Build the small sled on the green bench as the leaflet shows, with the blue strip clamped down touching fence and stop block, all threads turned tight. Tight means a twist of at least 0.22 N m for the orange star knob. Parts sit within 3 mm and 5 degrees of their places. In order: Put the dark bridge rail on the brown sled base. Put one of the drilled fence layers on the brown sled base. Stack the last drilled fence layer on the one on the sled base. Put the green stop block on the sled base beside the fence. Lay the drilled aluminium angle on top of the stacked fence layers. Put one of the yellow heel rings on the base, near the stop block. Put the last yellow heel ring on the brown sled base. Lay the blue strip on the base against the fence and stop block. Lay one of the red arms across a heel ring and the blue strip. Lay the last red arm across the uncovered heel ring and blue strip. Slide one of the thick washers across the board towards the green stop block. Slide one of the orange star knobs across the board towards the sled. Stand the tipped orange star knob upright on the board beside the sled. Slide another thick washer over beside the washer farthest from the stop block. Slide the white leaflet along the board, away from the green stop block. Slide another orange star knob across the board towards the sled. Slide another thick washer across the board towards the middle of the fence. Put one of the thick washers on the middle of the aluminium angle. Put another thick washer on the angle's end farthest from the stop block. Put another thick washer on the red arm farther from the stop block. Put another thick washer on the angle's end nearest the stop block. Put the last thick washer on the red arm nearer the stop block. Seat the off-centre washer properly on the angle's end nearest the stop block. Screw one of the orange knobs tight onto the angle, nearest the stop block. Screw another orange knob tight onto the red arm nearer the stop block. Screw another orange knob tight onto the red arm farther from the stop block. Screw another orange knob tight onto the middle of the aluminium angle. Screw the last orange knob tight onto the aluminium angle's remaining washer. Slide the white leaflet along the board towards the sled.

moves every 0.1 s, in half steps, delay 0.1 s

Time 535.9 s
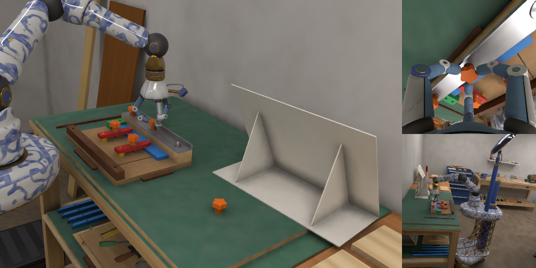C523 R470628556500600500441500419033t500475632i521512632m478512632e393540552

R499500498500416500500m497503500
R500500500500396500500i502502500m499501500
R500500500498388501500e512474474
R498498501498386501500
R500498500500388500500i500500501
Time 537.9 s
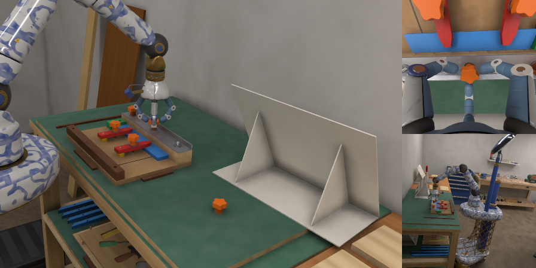C523 R470628556500600500481500598043t500471632i525515633m474515632e410521524

R500498500498388501500e512498481
R500500500498388501500
R500500500500386500500
R499500498500386500500
R499500498500386500500
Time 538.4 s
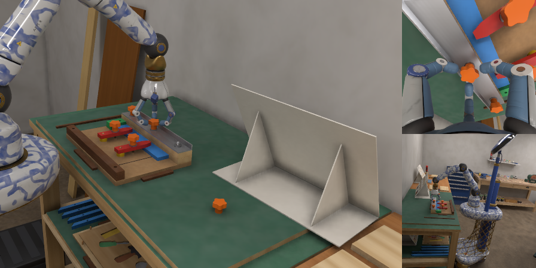C523 R470628556500600500405500532043t500471632i525515633m474515632e414520518

R500500500500394500500e512498485
R500498500500434500500
hold
R500500500
R500500500500500500500
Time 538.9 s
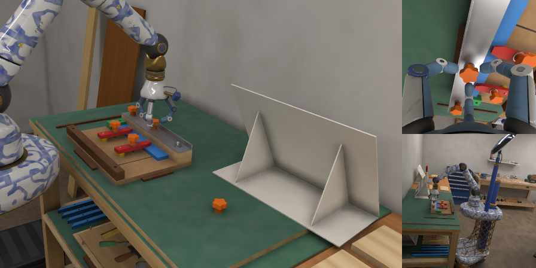C523 R470628556500600500408500462043t500471632i525515633m474515632e416520515

hold
Rt500503501i497498500m502499501
R500500500500504500500t500509501i493495500m507496501
R500500500500508500500t500502500i498498499m503498500
R500500500500510500500t500503499i496497498m504498498
R500500500500510500500t500504497i492496495m507496495
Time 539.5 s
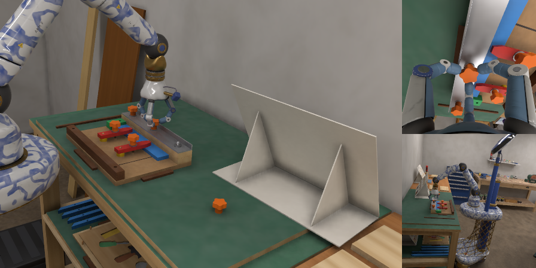C523 R470628556500600500407500464033t500476633i522512633m478512633e416520515

R500500500500512500500t500506497i490495495m508495495
R500498500500518500500t500506496i490495494m508495495
R501498502500536500500t500506497i489495494
R501498502500560500500t500505497i491496494m507496496
R500498500500586500500t500503498i492496496m505496497
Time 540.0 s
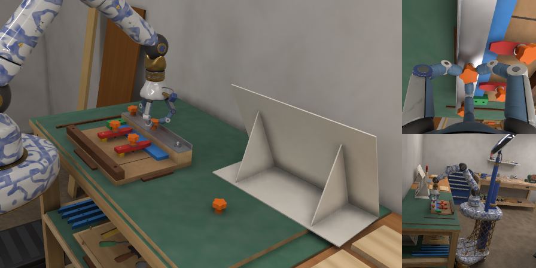C523 R470628556500600500402500482029t500478631i521511632m481511631e416520516

R500498500500604500500t500504497i491496494m507496496
R500498500502612499500t500505497i489495494m508495495
R500498500502614499500t500506497
R500498500500614500500e481506528
R500498500500614500500i489495494
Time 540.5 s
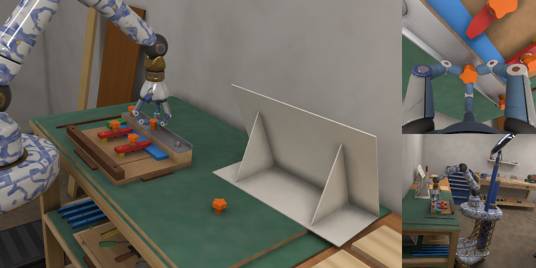C523 R470628556500600500427500568029t500478631i520511631m481511631e412520520

R500498500500614500500
R500498500501614502500
R502498499502612499500
R502498499502614499500e481510528
R500498500500614500500
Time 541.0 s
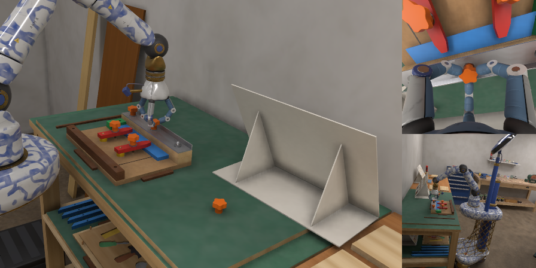C523 R470628556500600500523500597029t500478631i520511632m481511631e408522527

R500498500500614500500
R500498500502614499500
R499498498502614499500
R499498498502614499500e481516530
R499498498500614500500
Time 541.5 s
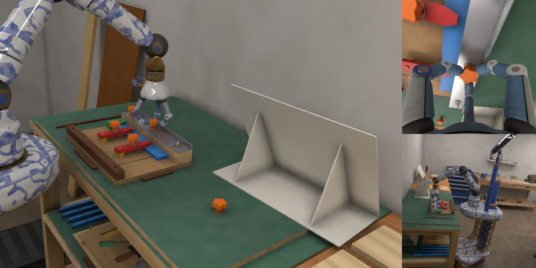C523 R470628556500600500596500527029t500478631i520511632m481511631e403525534

R499498498500614500500
R500498500502614499500i488496493m508493494
R500498500502614499500t500502499i491500496m504494497e481522530
R499498498500614500500t500503498i490501495m504491496
R500500500500614500500t500505497i489500495m504490495
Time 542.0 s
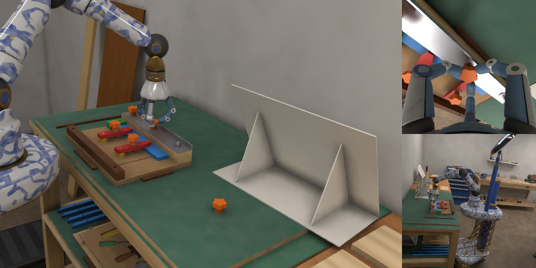C523 R470628556500600500571500430029t500478632i521509631m483515631e398531542

R500500500499610498500t500508495i491498495m505489494
R500500500499584498500t500508496
R499500498500556500500i489501495e491518516
R499500496500542500500t500506497i488503495
R500500500500496500500m506489494
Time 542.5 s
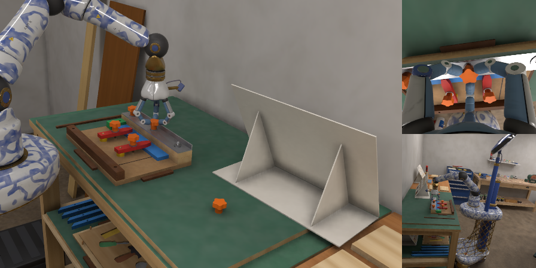C523 R470628556500600500496500400028t500478631i521506630m482513630e395536548

Ri487505495m506488494
hold
Ri489504496
Rm508488494
Rt500506496i487504495m509487493
R497500499500504500500t500511493i482501490m514484488
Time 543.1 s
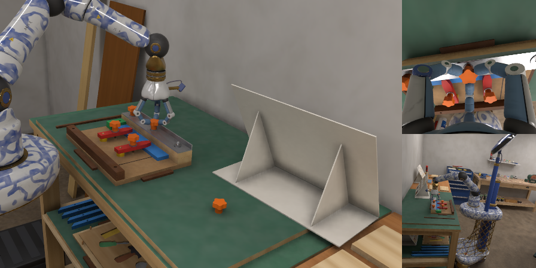C523 R471628556500600500498500400028t500478631i519507631m480513631e395536548

R496500499500512500500i481501490m515484487
R496500499500524500500
R496500499500536500500m515483487
R496500499500542500500i481502490
R496500501500544500500m515482486
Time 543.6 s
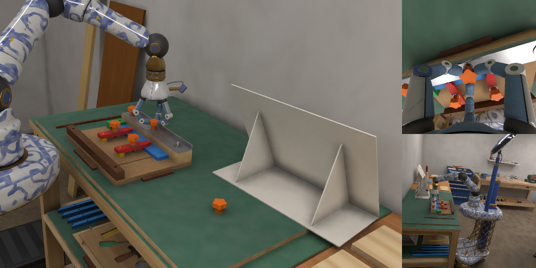C523 R471628556500600500478500403028t500479631i520507631m481513631e395537549

R498500501500540500500
R498500501501532502500
R496500501500520500500i479505490m512480487
hold
Ri479507490m512479486
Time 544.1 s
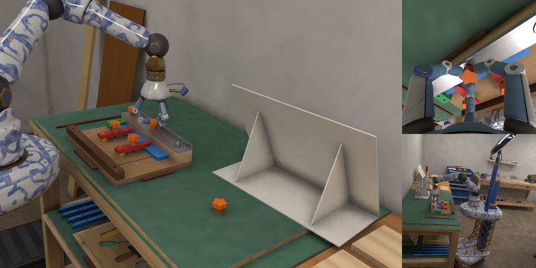C523 R471628556500600500453500412028t500479631i521505631m482515631e394539551

hold
R500500500500500500500i479508490m512478486
hold
hold
Ri479509490m511477486
R500500500500500500500
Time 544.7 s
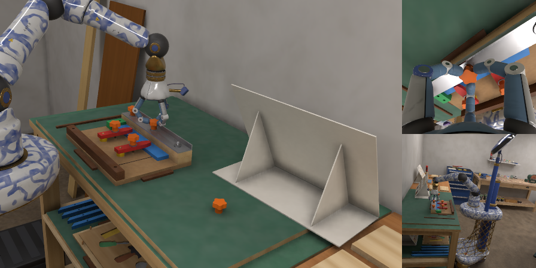C523 R471628556500600500454500411028t500479631i520505631m481515631e394539551

hold
Rt500511493i483503491m512478485
Ri493494497m514478484
Rt500513492i500491500
Rt500508496i499496500m510490492
Rt500501499i500500499m501499499
Rt500499500i500501500m499501500
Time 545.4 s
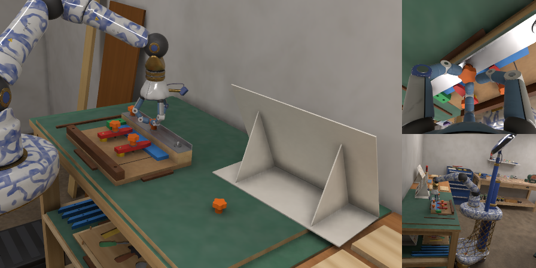C523 R471628556500600500454500411028t500478631i507519627m481512631e394539551

Rt500498500i501501500m498501500
Rt500497500i502501500m497500500
Rt500497500i503501500m497500500
Rt500495500i511501502m494502500
Rt500496501i513499504m494502501
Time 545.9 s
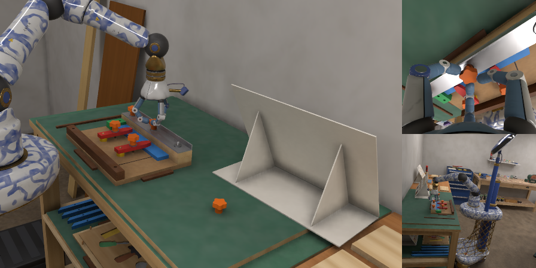C523 R471628556500600500454500411033t500475631i508521627m478514631e394539551

Ri511498504m496501501
Ri508496503m499499501
Ri506495502
hold
hold
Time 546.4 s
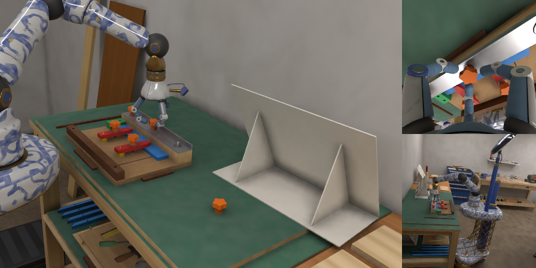C523 R471628556500600500454500411043t500471632i523517632m474515632e394539551

R499476498500502500500t500498500i503500500m499501500
R503458490
R517468460500488500500
R536488429501472502500
R546500411501466502500
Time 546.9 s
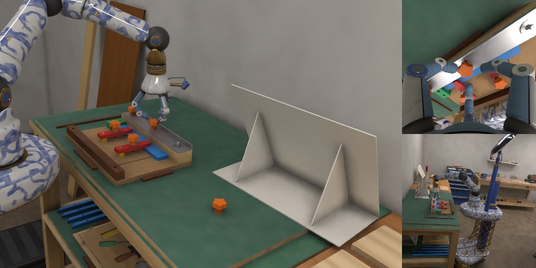C523 R472622553501600500456500410046t500469632i527515632m473516632e395536548

R547502406498466501500e553492470
R547502408497466499500e553496470
R547502408500464500500e556496467
R547502406500464500500e558496462
R547502408500466500500
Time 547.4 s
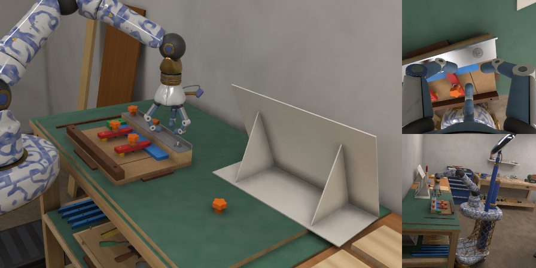C523 R485623528500600500488500401047t500469632i527516632m473516632e410533539

R546502411497466499500
R547502408497466499500
R547502408500466500500
R547504406500464500500
R547504406499464498500e554516448
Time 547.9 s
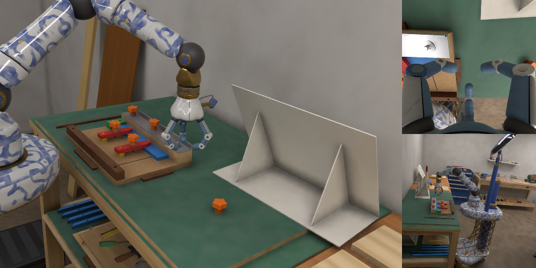C523 R498623504499600500520500402047t500469632i527516632m473516632e426534526

R547502408499466498500e553520447
R547502408500466500500e553522440
R547502408500466500500e549524437
R546502411499466498500e546528434
R542502417499468498500e541528436
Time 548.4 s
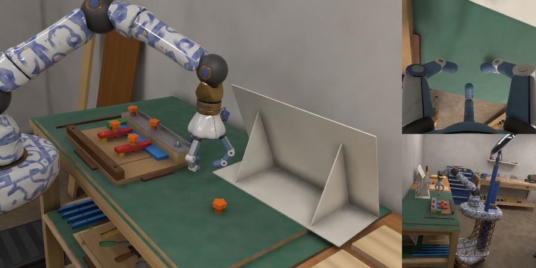C523 R511624479499600500550501414047t500469632i527516632m473516632e441540511

R534502434499476498500
R523500458499484498500
R510500479
hold
R500500500
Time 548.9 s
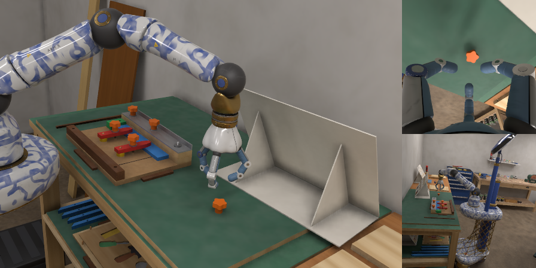C523 R519625464499600500566500425047t500469632i527516632m473516632e448545499

hold
hold
hold
R508522504
R514546508502500499500
R514560508
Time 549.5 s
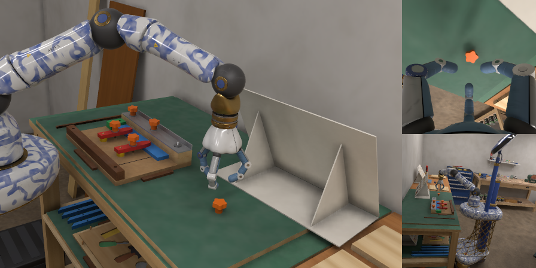C523 R520627465500600500566500425047t500469632i527516632m473516632e448546499

R506558504
R501554502
R500548500
R500528500
hold
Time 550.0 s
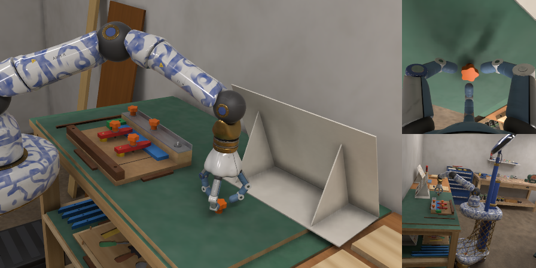C523 R521641466500600501566501425047t500469632i527516632m473516632e452553498

hold
Rt500501500i498499500m502499500
Rt500507500i493496500m507496500
Rt500511500i490494500m510494500
Rt500511500i490494500m510494500
